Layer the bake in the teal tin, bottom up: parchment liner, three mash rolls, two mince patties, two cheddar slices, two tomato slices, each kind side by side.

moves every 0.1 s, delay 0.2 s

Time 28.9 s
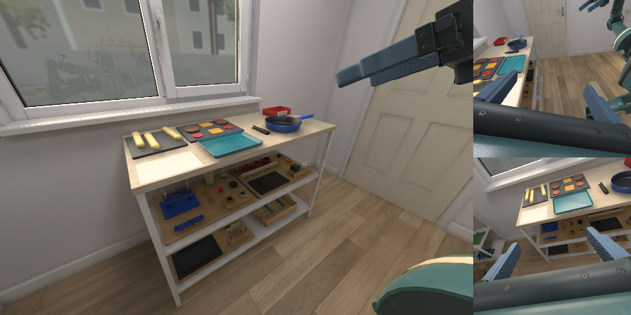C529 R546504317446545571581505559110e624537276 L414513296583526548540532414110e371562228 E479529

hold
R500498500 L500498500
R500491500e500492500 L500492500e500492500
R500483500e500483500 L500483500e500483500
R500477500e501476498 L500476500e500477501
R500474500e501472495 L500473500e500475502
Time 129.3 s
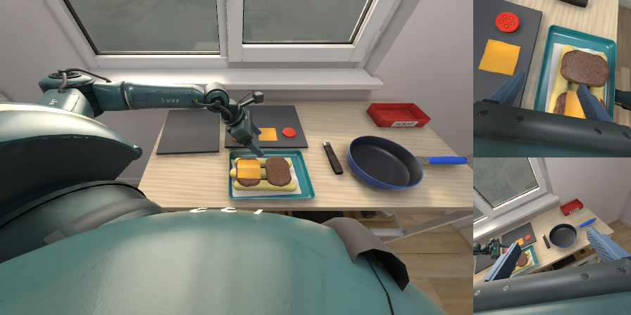C552 R601495249523545586596505472110e616528162 L521606349559580499499500400088e415550330 E531552

L522509545501500501500
L519513540
L515516532500500501500
L509518520
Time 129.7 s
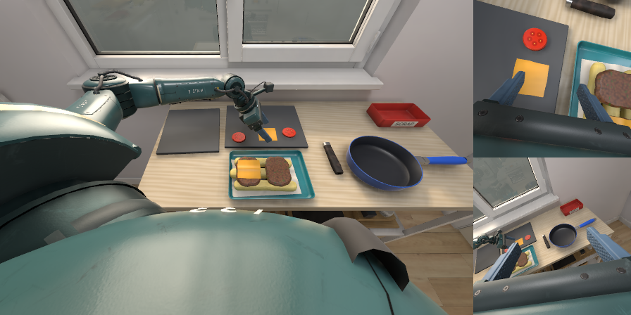C552 R601495249523545586596505472110e616528162 L530609368558581499498500400088e429554335 E531552

L504516510
L501510503
L500503501501499500500
hold
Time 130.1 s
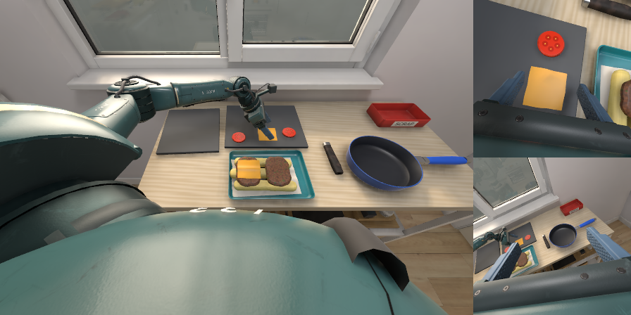C552 R601495249523545586596505472110e616528162 L533616375558582498498499400088e439558337 E531552

hold
hold
L499502500
L499504501
L498506501500500501500
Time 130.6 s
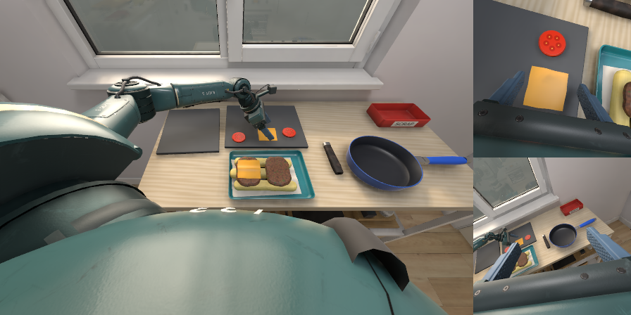C552 R601495249523545586596505472110e616528162 L533616376558582499499500400088e439558337 E531552

L499506501
L498506502
L498505502500501500500
L499505501
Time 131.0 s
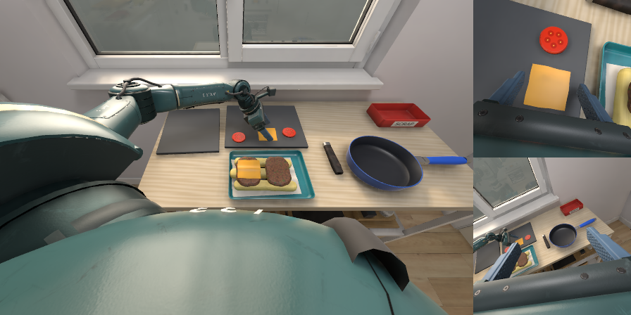C552 R601495249523545586596505472110e616528162 L533618376557582499499500400088e439559337 E531552

L500506500
L500506500
L500506500
L500506500
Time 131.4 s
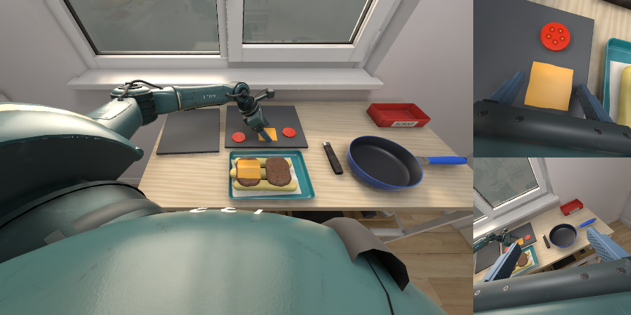C552 R601495249523545586596505472110e616528162 L532621376557582499498500400088e440560336 E531552

L500500500
hold
hold
hold
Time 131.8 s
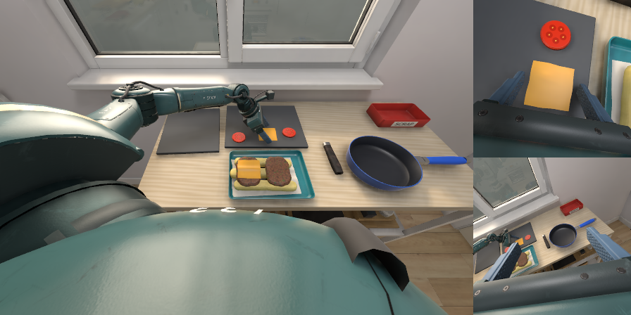C552 R601495249523545586596505472110e616528162 L532621377557582499498500400088e440561336 E531552

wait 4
L501501500500500500460
L501501500500500500460
L500501500500500500460
L500501499500500500460
L500501499500500500490
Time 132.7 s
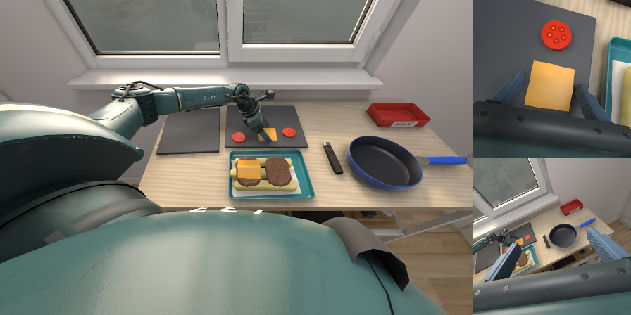C552 R601495249523545586596505472110e616528162 L532621377557582499498500400079e440560336 E531552

L500501499500500500490
L500500499500500500490
L500500500499500500490
L500500500499500500490
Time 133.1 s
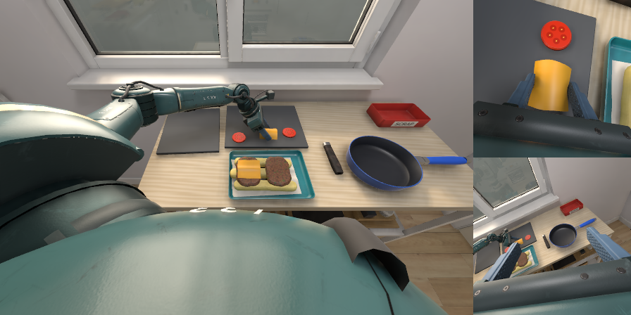C552 R601495249523545586596505472110e616528162 L532622377557582499498501400054e440560336 E531552

L500501501500500500490
L500501501500500500490
L500500500500500500490
L500500499500500500490
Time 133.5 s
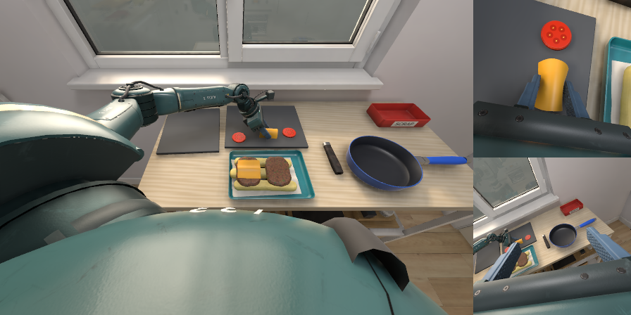C552 R601495249523545586596505472110e616528162 L532621377557582499498500400035e440560336 E531552

L500500499500500500490
hold
L500500500500500500497
hold
